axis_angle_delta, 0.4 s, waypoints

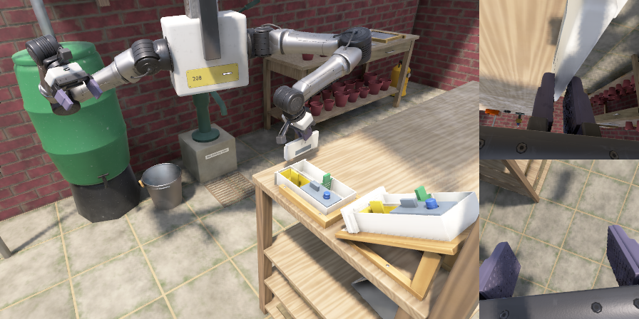R 273 -447 307, 49 42 -76, 68 -73 4, 94. L 419 233 107, -16 47 -87, -95 -31 0, 13. Base. Camera 1256 -259 624, -81 24 -54, 32 95 -6

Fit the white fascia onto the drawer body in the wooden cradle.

right position: 0.0 0.0 0.0
left position: 0.2 -1.1 2.3; rotation: 0.00 0.00 1.00 22.0; gripper: 0.0
